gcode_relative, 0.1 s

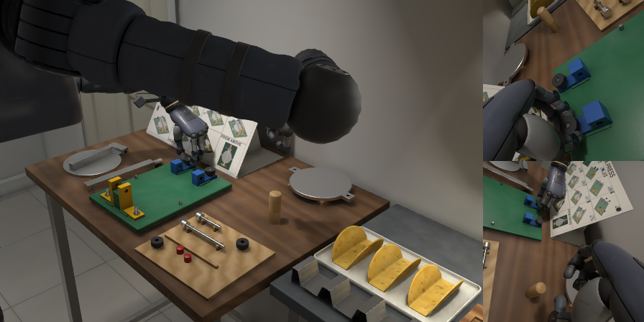R 511 -139 220, 0 0 -100, 34 94 0, 14, tips 18 26 107, 18 67 108, 6 44 74, -10 40 66, -21 39 59. L 519 221 46, 0 0 -100, -25 97 0, 15, tips 24 -31 124, 25 -65 126, 5 -57 124, -10 -40 59, -21 -40 54. Base. Camera -164 -884 699, 55 70 -46, 79 -61 0

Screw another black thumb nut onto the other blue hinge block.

T1 G91 G1 X0.0 Y0.0 Z0.0 A0.0 B0.0 C0.0 S14.2
T2 G91 G1 X0.3 Y0.1 Z0.6 A-0.3 B0.4 C-8.6 S0.1
T2 M100 (index) 0.1 0.6 -1.0
T2 M100 (little) -0.3 -0.8 -1.0
